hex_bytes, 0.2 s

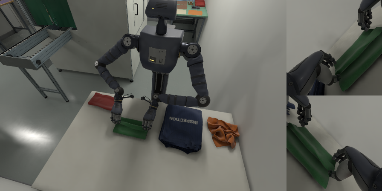R -189 902 538, -10 90 -42, 4 -42 -91, 36, tips 15 22 124, 21 72 125, 4 72 126, -13 73 122, -28 75 109. L 14 901 490, -10 90 -43, 43 43 79, 36, tips 15 -21 125, 21 -72 125, 4 -72 125, -13 -72 122, -27 -74 109. Base. Camera 1767, -1 75 66, 100 1 0

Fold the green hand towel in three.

7E685D81C9328537C3A198008008008008008008008008008008008008008008007F97AE8166B78628379F7800800800800800800800800800800800800800800800800800800
